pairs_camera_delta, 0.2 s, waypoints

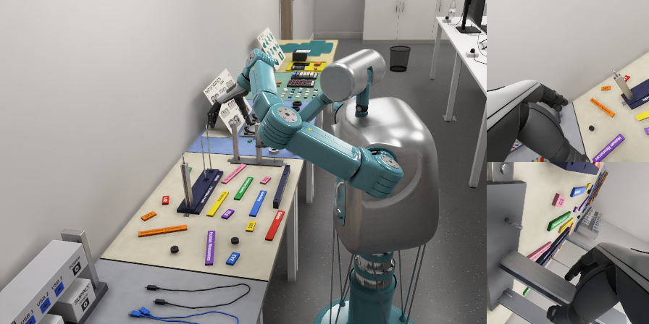R 78 -91 2071, -90 21 39, -25 47 -84, 29, tips 15 16 124, 15 77 125, 6 43 74. L -41 -131 1425, 6 88 47, 100 -4 -7, 96, tips 15 12 123, 21 -106 124, 4 -106 125. Base. Camera 1005, -6 -88 -47

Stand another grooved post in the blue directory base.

R: position x=+0 y=+0 z=+0 grip=-7 thumb thumb_x=+0 thumb_y=+5 thumb_z=+0 index index_x=+0 index_y=-5 index_z=+0 middle middle_x=+0 middle_y=+0 middle_z=+0 | L: position x=+0 y=+0 z=+0
